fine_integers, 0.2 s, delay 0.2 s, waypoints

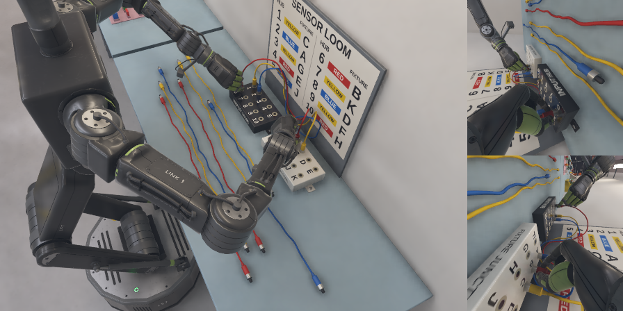R 566 -195 64, 76 2 -65, -1 100 2, 1, tips 17 36 123, 17 58 126, 7 45 63, -11 43 56, -22 42 51. L 513 94 64, 75 4 -66, -1 100 5, 0, tips 18 -37 124, 19 -60 126, 7 -45 63, -10 -43 56, -22 -42 51. Base. Camera 95 -758 896, 26 55 -79, 91 -42 0
56615,-19519,6401,-29,22845,270,94,1733,3554,12339,1672,5807,12630,665,4490,6316,-1052,4333,5599,-2178,4153,5105,51286,9434,6372,199,22938,626,16,1821,-3743,12352,1872,-6003,12645,664,-4514,6285,-1024,-4278,5625,-2212,-4197,5089,0,0,0

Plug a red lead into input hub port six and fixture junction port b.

56532,-19701,6401,25,22971,215,959,1624,2750,12354,1468,6593,12511,659,4484,6360,-982,4270,5641,-2171,4126,5162,51104,9517,6372,201,22961,638,841,1589,-3003,12331,1462,-6717,12559,662,-4416,6432,-1067,-4314,5665,-2144,-4101,5186,28,23,3
